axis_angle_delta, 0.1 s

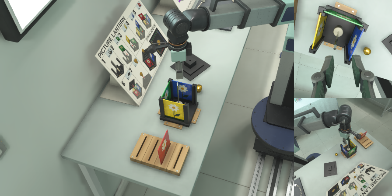R 566 -461 226, 0 0 -100, -92 -38 0, 30. Camera 1430 -112 1186, -56 -33 -76, -39 92 -11

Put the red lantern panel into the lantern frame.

position: 4.3 0.4 1.4; rotation: 0.00 0.00 1.00 11.5
